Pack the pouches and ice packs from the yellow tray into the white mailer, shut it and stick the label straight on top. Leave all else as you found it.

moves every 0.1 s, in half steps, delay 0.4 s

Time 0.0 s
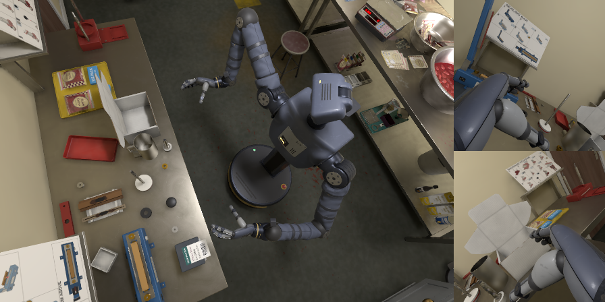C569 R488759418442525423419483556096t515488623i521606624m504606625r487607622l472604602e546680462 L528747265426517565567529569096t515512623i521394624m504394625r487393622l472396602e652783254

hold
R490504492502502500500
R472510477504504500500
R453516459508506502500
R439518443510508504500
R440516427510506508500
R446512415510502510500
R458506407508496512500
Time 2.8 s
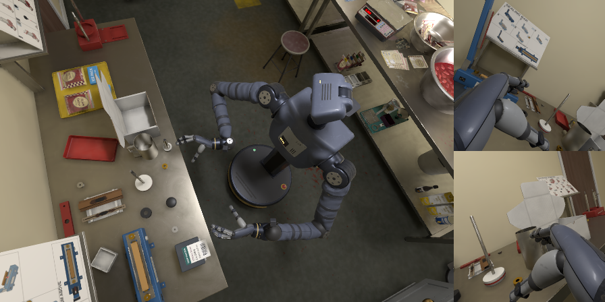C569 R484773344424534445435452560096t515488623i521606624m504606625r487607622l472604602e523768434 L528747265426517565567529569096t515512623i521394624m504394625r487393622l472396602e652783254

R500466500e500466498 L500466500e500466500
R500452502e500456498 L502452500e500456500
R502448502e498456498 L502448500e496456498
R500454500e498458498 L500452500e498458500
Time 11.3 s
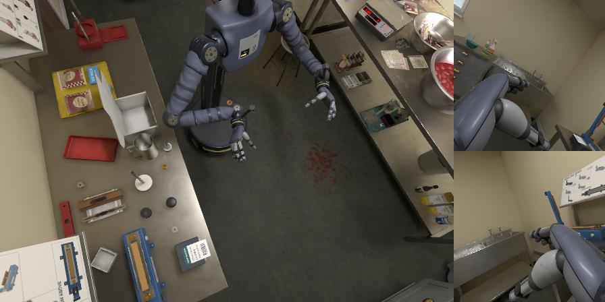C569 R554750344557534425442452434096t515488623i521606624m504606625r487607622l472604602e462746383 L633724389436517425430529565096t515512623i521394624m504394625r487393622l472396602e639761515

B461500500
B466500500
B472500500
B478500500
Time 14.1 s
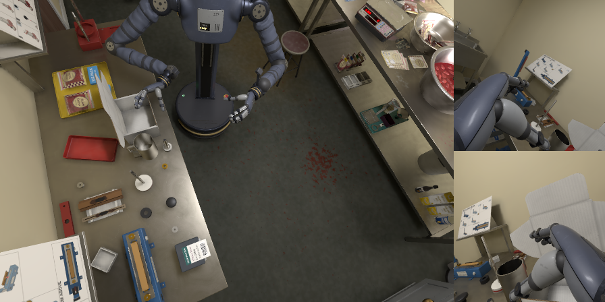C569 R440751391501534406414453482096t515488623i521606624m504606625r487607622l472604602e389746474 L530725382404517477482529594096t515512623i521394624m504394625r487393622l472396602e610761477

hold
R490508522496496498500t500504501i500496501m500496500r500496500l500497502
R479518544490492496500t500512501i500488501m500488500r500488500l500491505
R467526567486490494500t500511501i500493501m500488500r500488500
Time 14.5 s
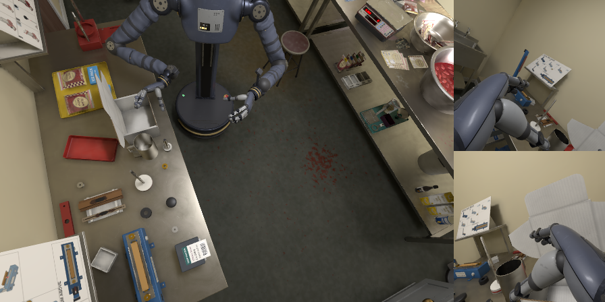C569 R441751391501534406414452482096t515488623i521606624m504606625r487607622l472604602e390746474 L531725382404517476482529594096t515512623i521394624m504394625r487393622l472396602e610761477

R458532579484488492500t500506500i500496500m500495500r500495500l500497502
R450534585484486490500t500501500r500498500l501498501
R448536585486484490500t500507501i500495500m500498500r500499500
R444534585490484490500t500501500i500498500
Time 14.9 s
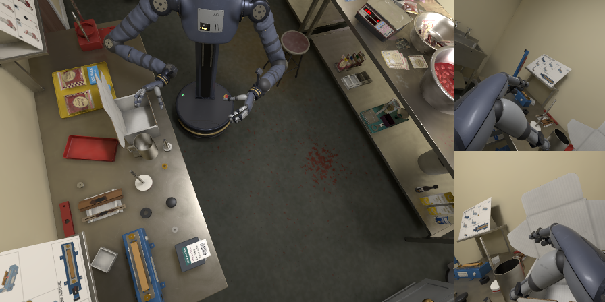C569 R438753397505530405414453481087t515496624i521597626m504598625r488599622l472599605e384742482 L531725382404517476482529594096t515512623i521394624m504394625r487393622l472396602e610761477

R440534581492486490500t500505500m500499500
R436532579496486488500t500498500i500500499m500499500
R434532577500486488500t500498500i500499500
R428530573504486486500
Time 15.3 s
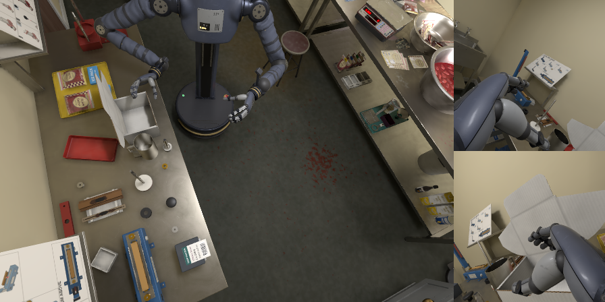C569 R429760415518519403413457476077t515502625i521594626m504595625r488595622l473595607e375729494 L531725382404517476482529594096t515512623i521394624m504394625r487393622l472396602e610761477

R425528566508484486500
R419526562512484486500
R417524558518482486500
R415522550524482484500
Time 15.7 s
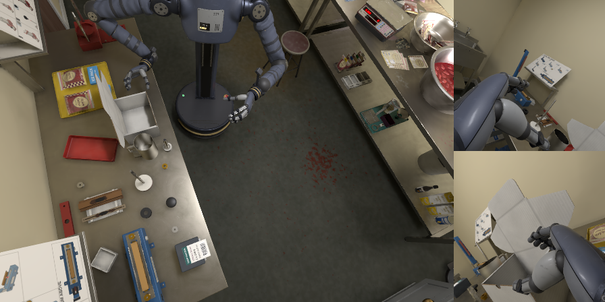C569 R416767433529515406413464467077t515501625i521593625m504593625r488594622l473595607e370714499 L531725382404517476482529594096t515512623i521394624m504394625r487393622l472396602e610761477

R415518542526484487500
R419514534528484487500
R425510528530484489500
R430508521532486491500e508446490
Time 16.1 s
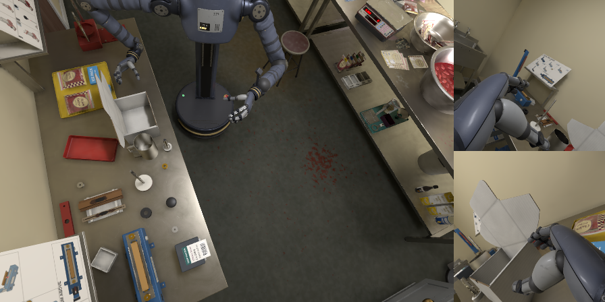C569 R399772447543521412415477452077t515501625i521593626m504593625r488594622l473595607e369698498 L531725382404517476482529594096t515512623i521394624m504394625r487393622l472396602e610761477

R432508517532486491500e508452492
R434506513532486491500
R436504511534488493500
R440506509534488495500
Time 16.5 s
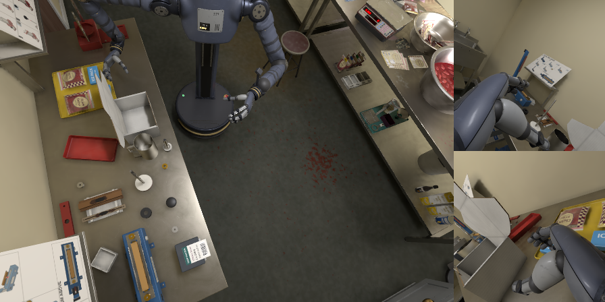C569 R383776454556533424420497440077t515501625i521593626m504593625r488594622l473595607e370686495 L531725382404517476482529594096t515512623i521394624m504394625r487393622l472396602e610761477

R442506507534488497500
R444506507534490499500
R446504507534490501500
R450506507536492505500
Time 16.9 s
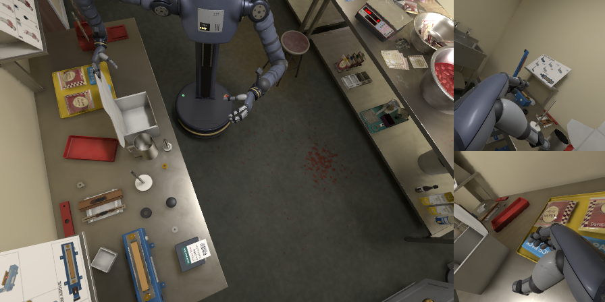C569 R369778458566546440427518434077t515501625i521593626m504593625r488594622l473595607e372679492 L531725382404517476482529594096t515512623i521394624m504394625r487393622l472396602e610761477

R452506507536494507500
R456504505534494511500
R460504505532494515500
R466504503532496517500
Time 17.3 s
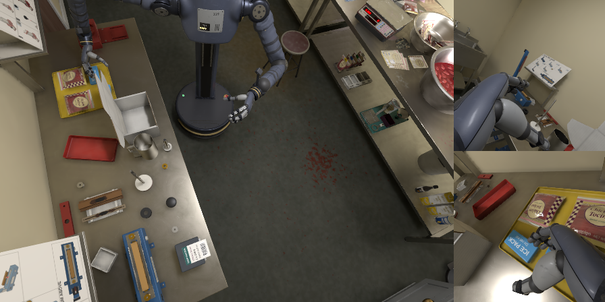C569 R358780461571557459433536435077t515501625i521593626m504593625r488594622l473595607e373675488 L531725382404517476482529594096t515512623i521394624m504394625r487393622l472396602e610761477

R472506503532498519500
R478506502530498523500
R482504502527498525500
R486504502525500527500
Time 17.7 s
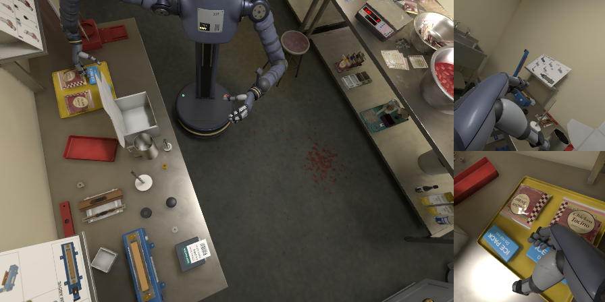C569 R348781463567571477432546443077t515501625i521593626m504593625r488594622l473595607e375672483 L531725382404517476482529594096t515512623i521394624m504394625r487393622l472396602e610761477

R488504502523500528500
R494506500521500528500
R496506500521500528500
R498504498519500530500
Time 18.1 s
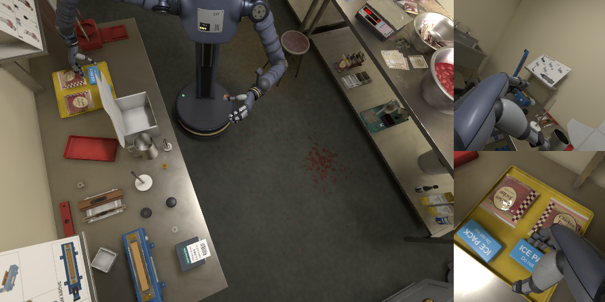C569 R343783464555584495425546452077t515501625i521593626m504593625r488594622l473595607e379667475 L531725382404517476482529594096t515512623i521394624m504394625r487393622l472396602e610761477

R500504500517500532500
R504504502515502530500
R508506504513502526500
R508506502513500526500
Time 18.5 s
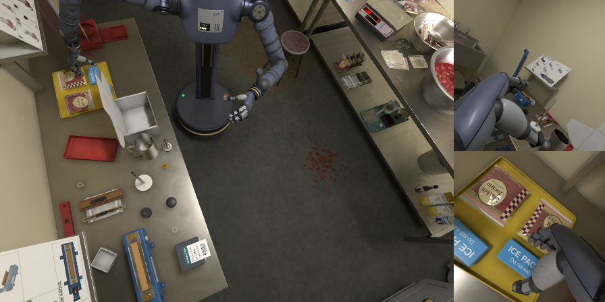C569 R341785465536593510416537459077t515501625i521593626m504593625r488594622l473595607e383663472 L531725382404517476482529594096t515512623i521394624m504394625r487393622l472396602e610761477

R508506498513500530500
R508506494511500532500
R510504494509500532500
R510504498509500530500
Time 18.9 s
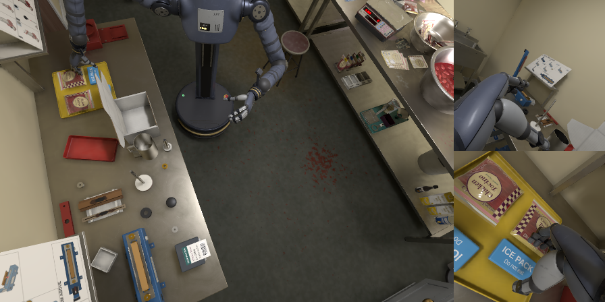C569 R341786465516597520410523463077t515501625i521593626m504593625r488594622l473595607e378662491 L531725382404517476482529594096t515512623i521394624m504394625r487393622l472396602e610761477

R508504500508500524500
R504504502504500516500
hold
hold
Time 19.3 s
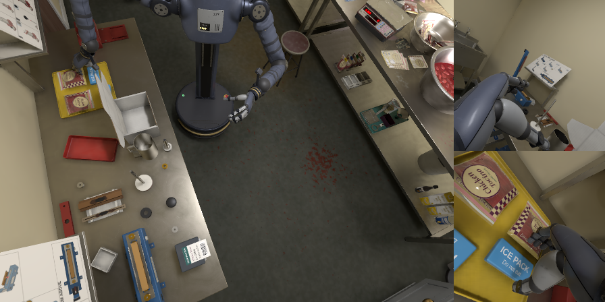C569 R342787464494596528407505465077t515501625i521593626m504593625r488594622l473595607e375668494 L531725382404517476482529594096t515512623i521394624m504394625r487393622l472396602e610761477

hold
hold
hold
hold
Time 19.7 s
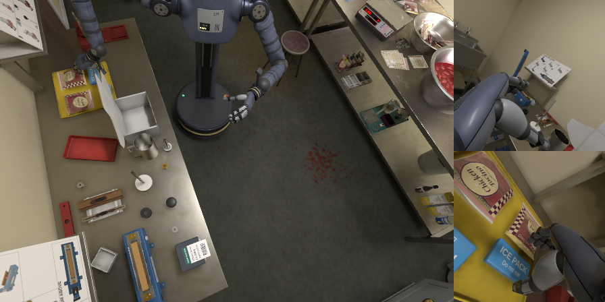C569 R343787465485594531407497465077t515501625i521593626m504593625r488594622l473595607e374670494 L531725382404517476482529594096t515512623i521394624m504394625r487393622l472396602e610761477

R500498502
hold
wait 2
R504522500500502500500r500496500l500497501
R508544502t500505500i500497500m500498500
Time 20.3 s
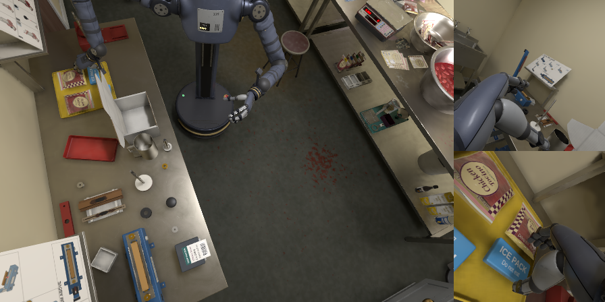C569 R343787465485594531407497465077t515501625i521593626m504593625r488594622l473595607e374670494 L531725382404517476482529594096t515512623i521394624m504394625r487393622l472396602e610761477

R506552504500502502500t500502500m500497500r500497500
R502548502t500504500m500498500r500499500
R502538500t500512500i500493500m500495500
R502526500t500503500i500499500m500499500
R500514500t500509500i500495500m500496500
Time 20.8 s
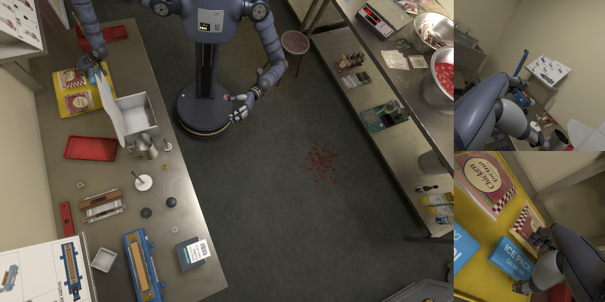C569 R344793465485594531406497465074t515503625i521591626m504592625r488591622l473592608e372677494 L531725382404517476482529594096t515512623i521394624m504394625r487393622l472396602e610761477

Rt501494500i500503500m500501500l500499501
Rt502493500
Rt502502500i500496500m500495500r500495500l500492501
Rt502502500i500496500m500495500l500495501
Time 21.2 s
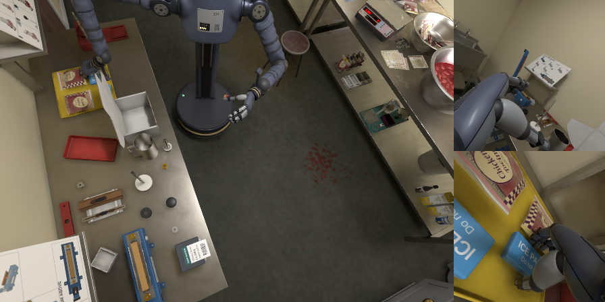C569 R344800465485594531406496466063t514509625i521587626m504588625r488590622l473592608e370683494 L531725382404517476482529594096t515512623i521394624m504394625r487393622l472396602e610761477

Rm500495500r500495500l500496500
Rt502504500i500496500m500499500r500495500l500497500
Rr500495500l500496500
Rt502504500i500496500r500495500l500496500
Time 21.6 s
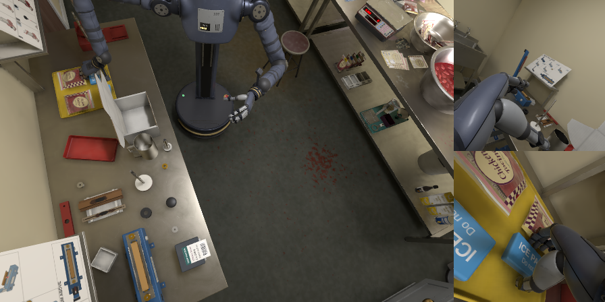C569 R344800465485594531406496466062t513509625i521586626m504586625r488588622l473586610e370683494 L531725382404517476482529594096t515512623i521394624m504394625r487393622l472396602e610761477

Ri500495500r500495500l500497500
Rt502505500r500495500l500497500
Rr500495500l500496500
Rt502505500i500495500r500495500
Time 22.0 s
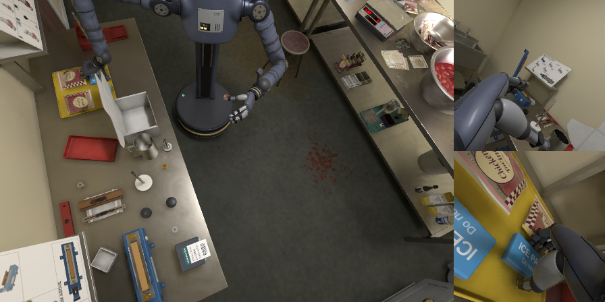C569 R344800465485594531406496466058t513510624i521583626m504584625r488582622l473582610e370683494 L532725382404516476482529594096t515512623i521394624m504394625r487393622l472396602e610761477

Rt502500500r500501500l500497500
Ri500498500r500501500l500496500
Rt502509500i500497500m500498500r500499500l500502500
Rt503518498i500493499m500495499
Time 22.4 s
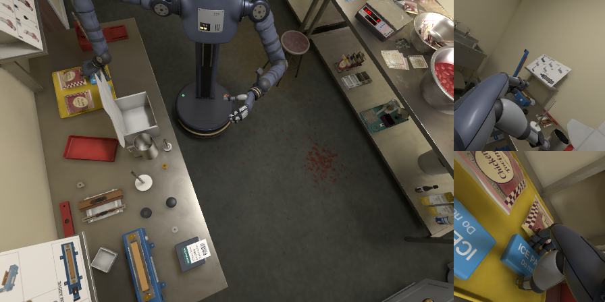C569 R344800465485594531406496466056t513511624i521580626m504584625r488576622l473577609e370683494 L531725382404516476482529594096t515512623i521394624m504394625r487393622l472396602e610761477

Rt503525497i500489498m500494499r500497499
Rt503522497i500488498r500497499
Rt503523496i500485498m500494499r500496499l500498500
Rr500497500
hold
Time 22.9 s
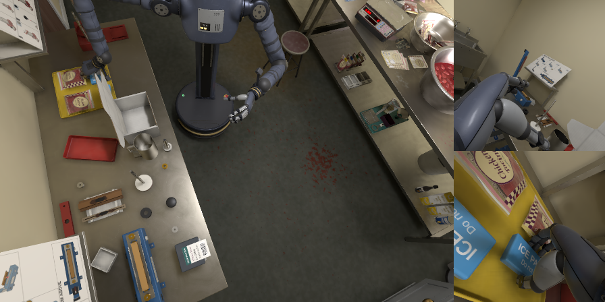C569 R344800465484594531406496466052t513513624i521579625m504580625r487576621l473578610e370683494 L532725382404516476482529594096t515512623i521394624m504394625r487393622l472396602e610761477

Rt503523496
hold
R502498500
R504484500
R518464498502498500500
R542450495504496500500
R570452491506494500500
R590466490510492500500
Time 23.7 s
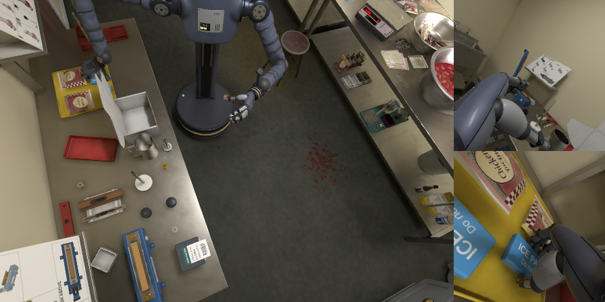C569 R344799465485594531406496466051t514514624i521579626m504580625r487575621l473576610e371682494 L531725382404517476482529594096t515512623i521394624m504394625r487393622l472396602e610761477

R598478486512490500500
R600488484512488498500t500523496r501497500
R598486480510486494500
R597478472510484490500
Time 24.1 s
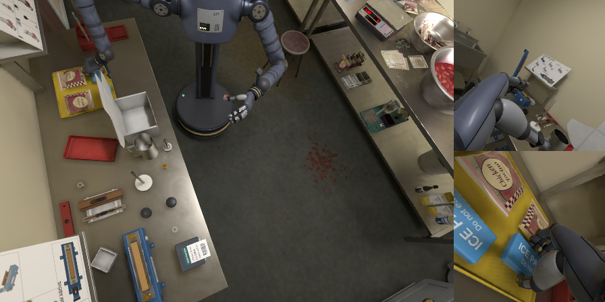C569 R355790464483593534407497463051t515514624i521579626m504580625r487575621l473576610e372676494 L531725382404517476482529594096t515512623i521394624m504394625r487393622l472396602e610761477

R593468464510482486500
R585462458508478480500
R575456454506476476500
R569452451505476474500
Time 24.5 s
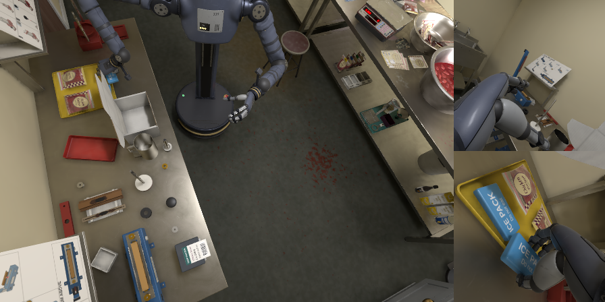C569 R376786460482590539411502454051t514514624i521579626m504580625r488575622l473576610e370684494 L531725382404517476482529594096t515512623i521394624m504394625r487393622l472396602e610761477

R563450449505476474500
R557448449503476474500
R551448449501476474500
R547450449499476472500
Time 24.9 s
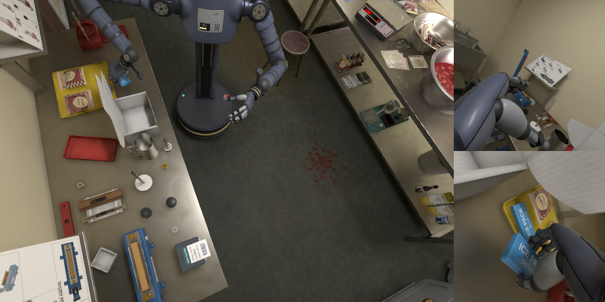C569 R393778450488590542421517441051t514514624i521579626m504580625r488575622l473576610e370688495 L531725382404517476482529594096t515512623i521394624m504394625r487393622l472396602e610761477

R545452449499474474500
R543452447496474476500
R541458447492474478500
R539462445490472480500
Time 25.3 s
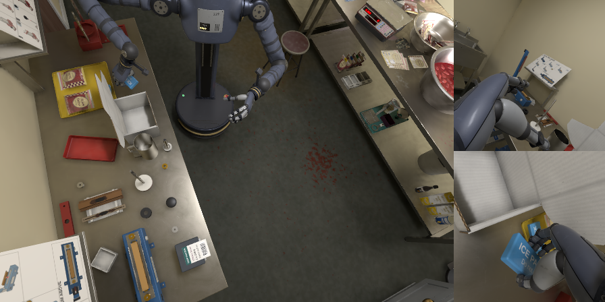C569 R406767439498591541438532428051t514514624i521579626m504580625r488575622l473576610e369692495 L531725382404517476482529594096t515512623i521394624m504394625r487393622l472396602e610761477

R535468445488472484500
R531476445486470488500
R527484447484470492500
R523490448482470496500
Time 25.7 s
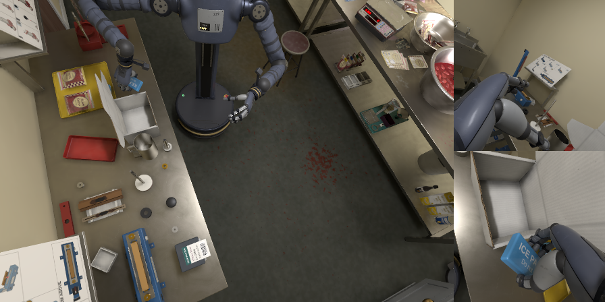C569 R414757427506592538460537416051t514514624i521579626m504580625r488575622l473576610e370706491 L531725382404517476482529594096t515512623i521394624m504394625r487393622l472396602e610761477

R517496450480470500500
R513504452480472506500
R509510454480472510500
R505516458480474512500
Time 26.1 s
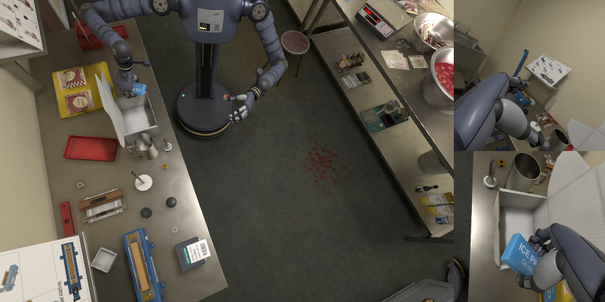C569 R421753415506595530482531406051t514514624i521579626m504580625r488575622l473576610e373717485 L531725382404517476482529594096t515512623i521394624m504394625r487393622l472396602e610761477

R501520460478474514500
R499522462480474516500
R499524462482476516500
R499526462482476518500
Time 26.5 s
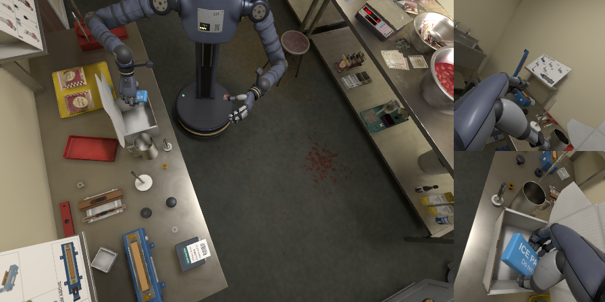C569 R422754404496599516502517401051t514514624i521579626m504580625r488575622l473576610e375722482 L531725382404517476482529594096t515512623i521394624m504394625r487393622l472396602e610761477

R499528462482476518500
R501528464484478518500
R501530470486480516500
R500530478490484514500
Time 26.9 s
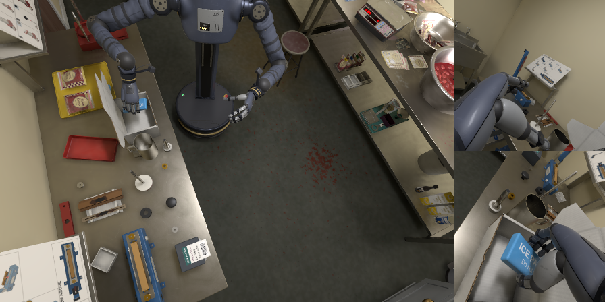C569 R421759395483599501519504402051t514514624i521579626m504580625r488575622l473576610e376726481 L531725382404517476482529594096t515512623i521394624m504394625r487393622l472396602e610761477

R498524486494490508500
hold
hold
hold
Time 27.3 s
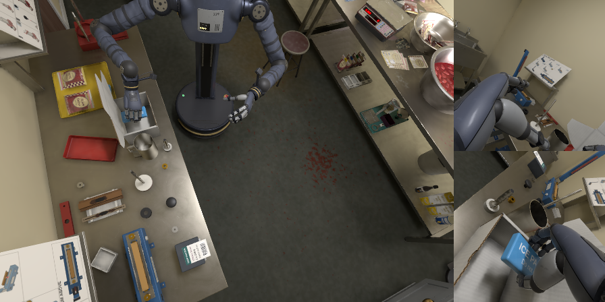C569 R421766387472595487535497406051t514514624i521579626m504580625r488575622l473576610e378730480 L531725382404517476482529594096t515512623i521394624m504394625r487393622l472396602e610761477

hold
hold
R504522500498500500500t500523496r500496499
R506548500494502498500
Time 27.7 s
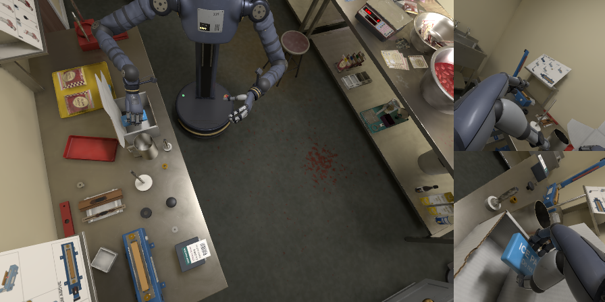C569 R420768386470594484538497407051t514514624i521579626m504580625r488575622l473576610e378730480 L531725382404517476482529594096t515512623i521394624m504394625r487393622l472396602e610761477

R504570502494502498500
R502580502492500498500
R500584502
R500582502496500498500
R500568500
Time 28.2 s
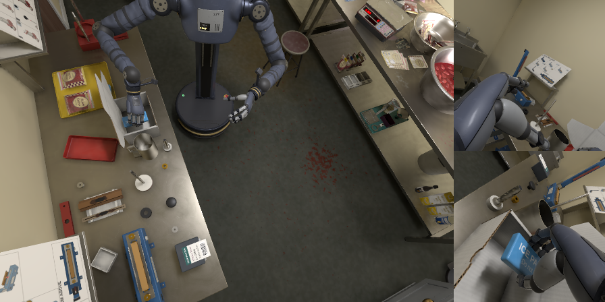C569 R421775386471594482537494407051t513514624i521579626m504580625r488575622l473576610e379734482 L531725382404517476482529594096t515512623i521394624m504394625r487393622l472396602e610761477

R502554500
R500538500
R500526502t500517498i500489499m500496500r500497499
R500514502t500506500i500496500m500499500r500499500
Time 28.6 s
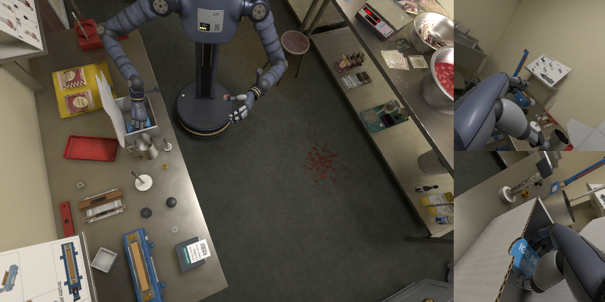C569 R421792386472594479537490408051t513514624i521579626m504580625r487575622l473576610e382741486 L531725382404517476482529594096t515512623i521394624m504394625r487393622l472396602e610761477

Rt500499500i500501500m500501500r500501500l500501500
Rt501498500i500502500m500502500r500502500l500503500
Rt501496500i500503500m500503500r500503500l500504500
Rt501495500i500504500m500504500r500504500l500505500
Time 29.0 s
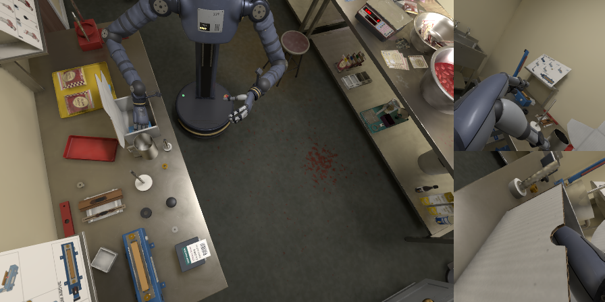C569 R421799386472593479537490408051t512513624i521579626m504580625r487575621l473576610e384744486 L531725382404517476482529594096t515512623i521394624m504394625r487393622l472396602e610761477

Rt503493500i500505499m500506499r500509500l500507500
Rt504492500i500503499m500506499
Rt505492501
Rt505491501m500506500l500503500
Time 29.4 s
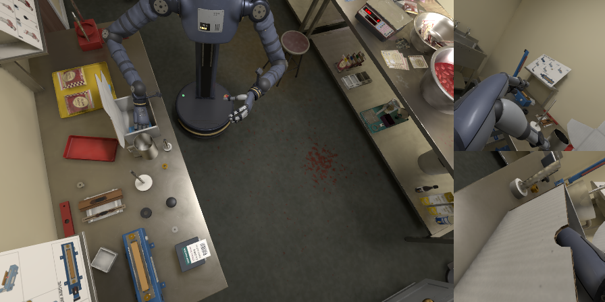C569 R421800386472593479537490408055t512513624i521583626m504583626r487578622l472579610e384744486 L531725382404517476482529594096t515512623i521394624m504394625r487393622l472396602e610761477

Rt506491501m499506500
Rt506490500
Rm499506499
Rt507490499l500501499
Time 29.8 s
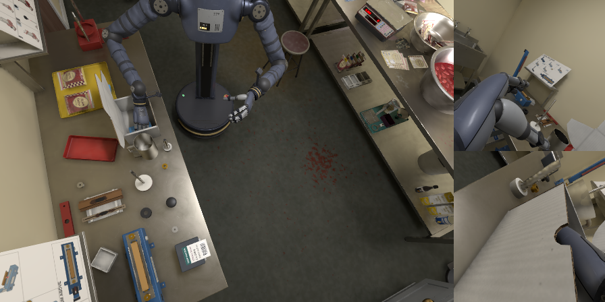C569 R421799386471593479537490408059t512512624i521586625m504585625r487586622l472586610e384744486 L531725382404517476482529594096t515512623i521394624m504394625r487393622l472396602e610761477

Rm499506499
Rt507491500m499507499l500501500
Rt507492500
R502502498t508492500
